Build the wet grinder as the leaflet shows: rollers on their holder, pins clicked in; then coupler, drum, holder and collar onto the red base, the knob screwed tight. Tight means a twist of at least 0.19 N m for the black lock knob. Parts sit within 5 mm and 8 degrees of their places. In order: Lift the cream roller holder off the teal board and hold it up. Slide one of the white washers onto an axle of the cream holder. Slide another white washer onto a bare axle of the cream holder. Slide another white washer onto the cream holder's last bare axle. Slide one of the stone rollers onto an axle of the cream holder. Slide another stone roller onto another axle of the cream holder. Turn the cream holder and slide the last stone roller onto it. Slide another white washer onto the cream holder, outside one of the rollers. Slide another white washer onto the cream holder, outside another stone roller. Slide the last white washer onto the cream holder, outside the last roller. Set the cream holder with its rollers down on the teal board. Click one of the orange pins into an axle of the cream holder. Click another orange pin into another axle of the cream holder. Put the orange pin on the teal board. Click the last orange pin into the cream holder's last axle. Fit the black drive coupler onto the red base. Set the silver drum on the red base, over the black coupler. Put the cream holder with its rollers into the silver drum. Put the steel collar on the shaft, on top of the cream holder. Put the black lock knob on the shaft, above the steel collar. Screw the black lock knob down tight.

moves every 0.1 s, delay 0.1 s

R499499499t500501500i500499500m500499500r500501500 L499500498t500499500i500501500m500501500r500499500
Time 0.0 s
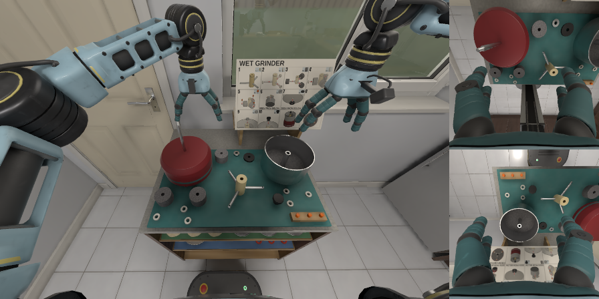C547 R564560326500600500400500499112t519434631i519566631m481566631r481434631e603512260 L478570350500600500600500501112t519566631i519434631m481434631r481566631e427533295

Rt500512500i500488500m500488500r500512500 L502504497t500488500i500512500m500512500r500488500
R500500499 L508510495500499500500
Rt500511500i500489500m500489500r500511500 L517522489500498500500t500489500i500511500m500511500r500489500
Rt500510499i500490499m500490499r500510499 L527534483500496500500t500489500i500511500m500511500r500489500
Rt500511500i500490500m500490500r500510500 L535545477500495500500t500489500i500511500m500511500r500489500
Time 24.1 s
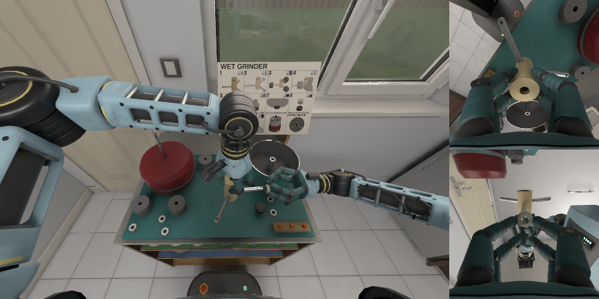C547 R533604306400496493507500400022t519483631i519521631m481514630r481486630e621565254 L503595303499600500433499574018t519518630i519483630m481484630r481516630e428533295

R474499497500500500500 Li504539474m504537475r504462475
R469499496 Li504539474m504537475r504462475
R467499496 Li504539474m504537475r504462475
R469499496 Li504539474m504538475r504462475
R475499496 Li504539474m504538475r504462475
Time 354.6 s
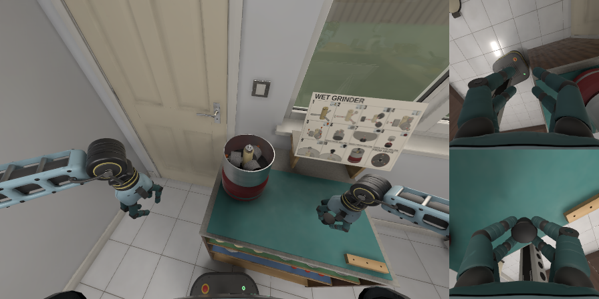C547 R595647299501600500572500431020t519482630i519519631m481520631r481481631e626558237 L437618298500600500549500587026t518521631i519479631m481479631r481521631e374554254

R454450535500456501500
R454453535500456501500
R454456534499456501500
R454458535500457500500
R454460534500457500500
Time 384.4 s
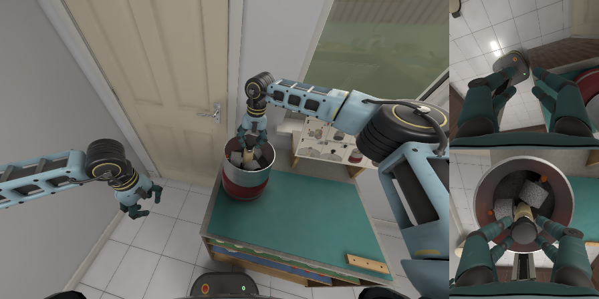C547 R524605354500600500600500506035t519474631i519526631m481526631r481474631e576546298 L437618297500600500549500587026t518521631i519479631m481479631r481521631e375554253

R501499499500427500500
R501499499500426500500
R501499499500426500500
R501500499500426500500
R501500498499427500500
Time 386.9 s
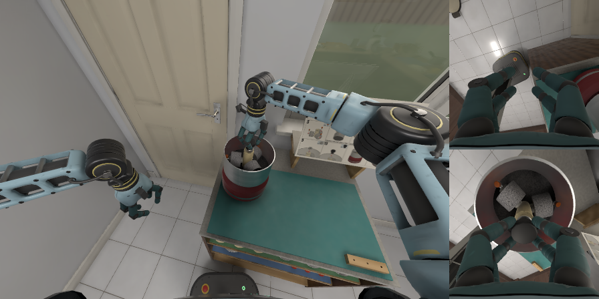C547 R524605354500600500584500555023t519480630i519519631m481520631r481480630e576547298 L437618297500600500549500587026t518521631i519479631m481479631r481521631e375554253

R501500499501573500500
R501500499501573500500
R501500499500572500500
R501500499500572500500
R501500499500572500500
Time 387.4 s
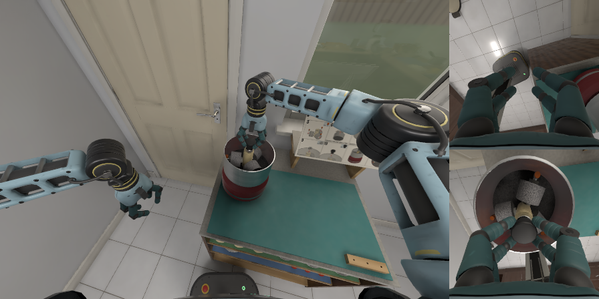C547 R524605354500600500591500458023t519480630i519519631m481520631r481480630e576546298 L437618297500600500549500587026t518521631i519479631m481479631r481521631e375554254

R501500499500572500500
R501500499500573500500
R501500499500566500500
R501500499500555499500
R501500499500544499500
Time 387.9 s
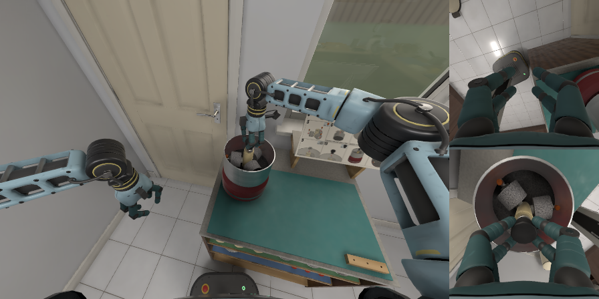C547 R524605354500600500517500401023t519480630i519520631m481520631r481480630e576545298 L437618297500600500549500587026t518521631i519479631m481479631r481521631e375554254

R501500499500538500500
R501500499501535500500
R501500499501534500500e498496500
R501500499500534500500t500504499i500493498m500493498r500506498
R501500499500534500500t500505499i500492498r500507498
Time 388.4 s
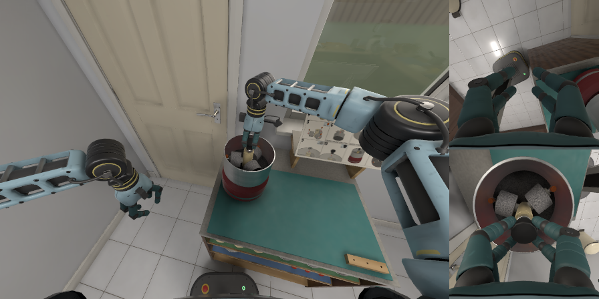C547 R524605354500600500460500408023t519480630i519520631m481520631r481480630e576543298 L437618297500600500549499587026t518521631i519479631m481479631r481521631e375554254

R501500499500534500500t500504499i500493498r500506498
R501500499500534500500t500505499i500492498r500507498
R501500499500534500500t500506498i500490497m500491497r500509497
R501500499500534500500t500505499i500492498m500493498r500507498
R501500499500534500500
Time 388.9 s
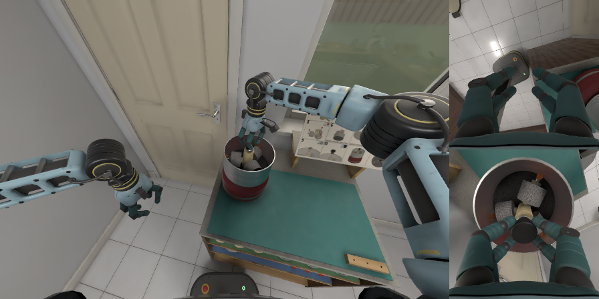C547 R524605354500600500423500437023t519480630i519519631m481520630r481480630e575542298 L437618297500600500549499587026t518521631i519479631m481479631r481521631e375554254

R501500499500534500500m500492498
R501500499500535500500t499505498i500492497m500491497r500507498
R501500499500491500500
Ri500494498m500489496r500509497
Rt500503499i500495498m500488496
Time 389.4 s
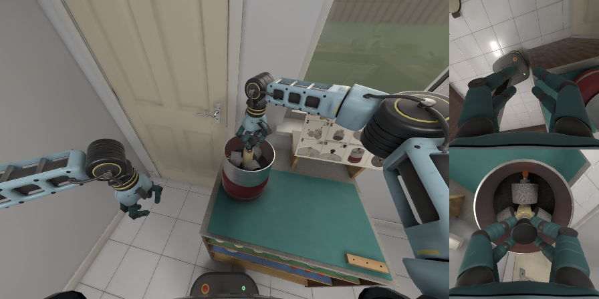C547 R524605354500600500411500455019t519483630i519517630m481521630r481479630e575542298 L437618297500600501549499587026t518521631i519479631m481479631r481521631e375554254

Ri500493498m500490497r500512497
Rr500511497
R500500500500500500500t499504499i500491497m500488496r500513496
R500500500500503500500
R500500500500506500500
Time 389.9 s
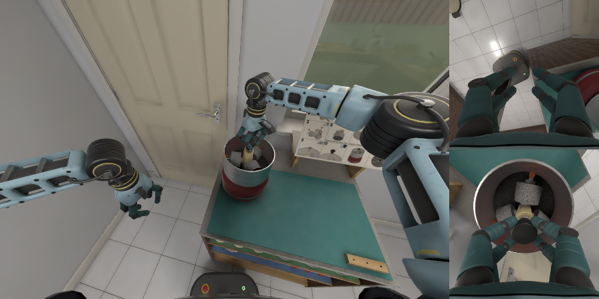C547 R524605354501600500416500446019t519483630i519518630m481521630r481479630e575543298 L437618297500600500549499587026t518521631i519479631m481479631r481521631e375554254

R500500500500508500500r500512496
R500500500500507500500
R500500500500505500500
hold
hold
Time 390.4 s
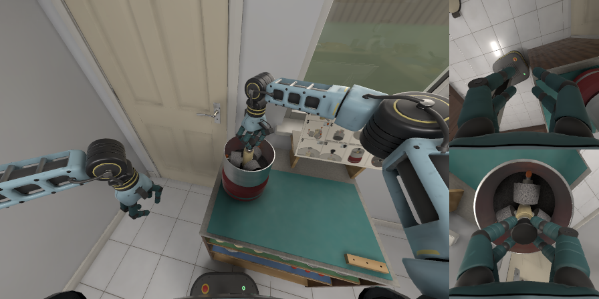C547 R524605354501600500411501454019t519483630i519517630m481521630r481479630e575543298 L437618297500600500549499587026t518521631i519479631m481479631r481521631e375554254

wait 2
R500500500500502500500
R500500500500504500500
R500500500500505500500
R500500500500505500500
R500500500500504501500
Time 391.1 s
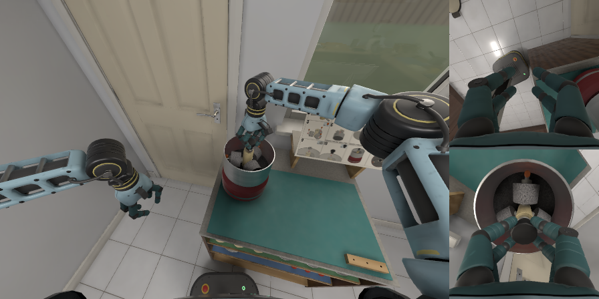C547 R524605354501600500409501458018t519482630i519517630m481521630r481479630e575542298 L437618297500600500549499587026t518521631i519479631m481479631r481521631e375554254

hold
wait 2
R501499500t500503499i500495498m500490497r500509498
R501499499t500501500i500498499m500497499r500503499
Rt500499500i500501500m500501500r500499500
Rt500497500i500503500m500503500r500497500
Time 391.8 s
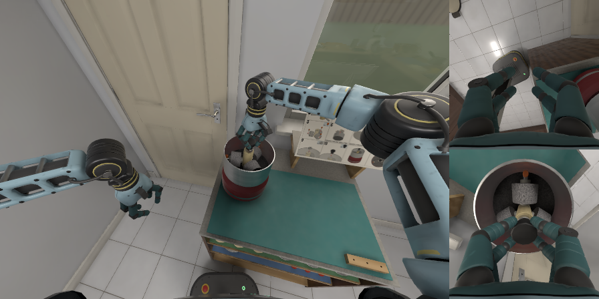C547 R524605354500600500408500460019t519482630i519517630m481522630r481479630e576542298 L437618297500600500549500587026t518521631i519479631m481479631r481521631e375554254

Rt500495500i500505500m500505500r500495500
Rt500489500i500512500m500509500r500490500
R500493499t500490501i500513501r500490501
R501486498t500493501m500504501r500495501
R503472495500497500500i500504501r500499501
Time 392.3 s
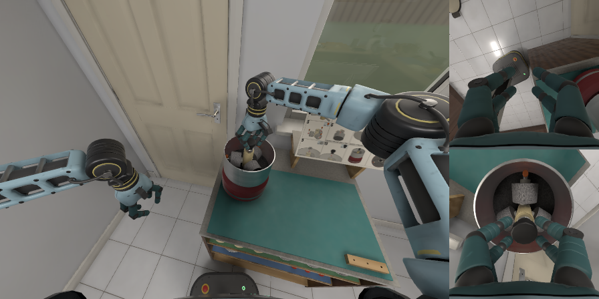C547 R524604354500600500408500460041t519471630i519529631m481530631r481469631e576542297 L437618297500600500549500587026t518521631i519479631m481479631r481521631e375554253

R506462490500493500500
R512456480500484500500i500499500m500499500r500501500
R518458470500475500500
R524463460500467500500
R528471454500461500500
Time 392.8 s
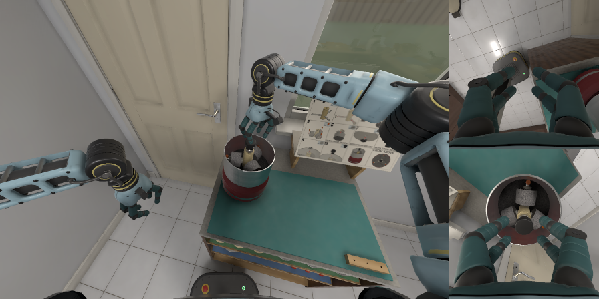C547 R527591349500600500415500448045t519470631i519531631m481530631r481470631e581536294 L437618297500600500549499587026t518521631i519479631m481479631r481521631e375554253

R530483450499458499500
R531495449499457499500e543501472
R531507448499456499500e542507471
R531515448499456500500e541512469
R530524448499456500500e540517467
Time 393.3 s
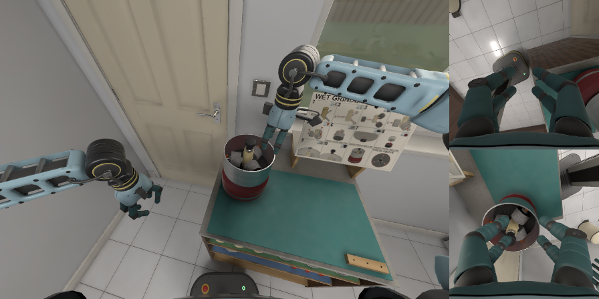C547 R539585329500600501461501408045t519470631i519531631m481530631r481470631e602536281 L437618297500600500549499587026t518521631i519479631m481479631r481521631e375554253

R530531449498457500500
R529542451498458499500
R527551452498460499500
R526557454499462500500
R523557458499465500500
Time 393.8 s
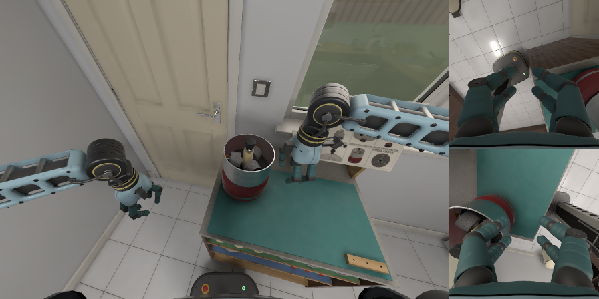C547 R550598312500600501513501401045t519470631i519531631m481530631r481470631e614543270 L437618297500600500549499587026t518521631i519479631m481479631r481521631e375554254

R519548465499471500500
R514536474499479500500
R508521484500487500500
hold
hold
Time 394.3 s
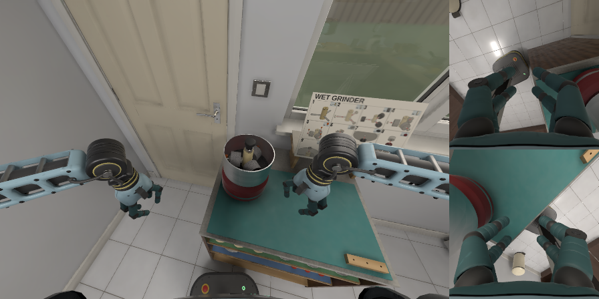C547 R557617299500600500550500413045t519470631i519531631m481530631r481470631e621552258 L437618297500600500549500587026t518521631i519479631m481479631r481521631e374554254

hold
hold
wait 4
R499500499
hold
hold
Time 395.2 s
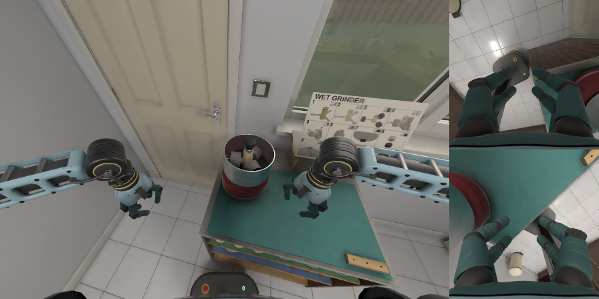C547 R557617298500600500551500414045t519470631i519531631m481530631r481470631e621552258 L437618297500600500549500587026t518521631i519479631m481479631r481521631e375554254

hold
hold
hold
hold
hold
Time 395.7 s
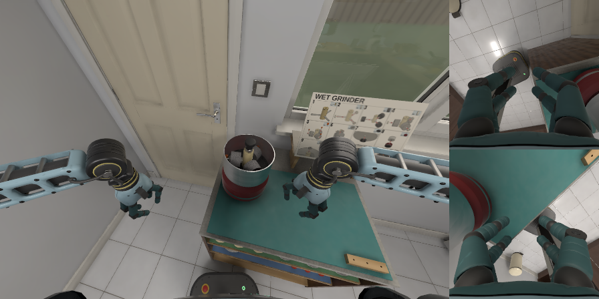C547 R557617298500600500551500414045t519470631i519531631m481530631r481470631e621552258 L437618297500600500549500587026t518521631i519479631m481479631r481521631e375554254

hold
hold
hold
hold
hold
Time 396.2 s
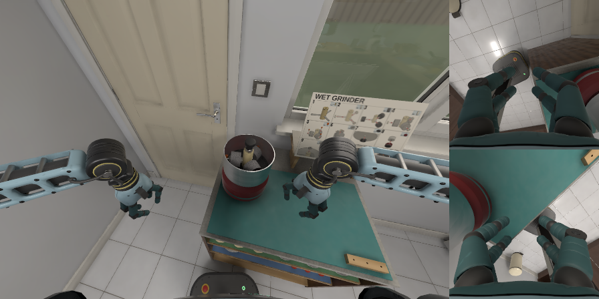C547 R557617298500600500551500414045t519470631i519531631m481530631r481470631e621552258 L437618297500600500549500587026t518521631i519479631m481479631r481521631e375554254

done
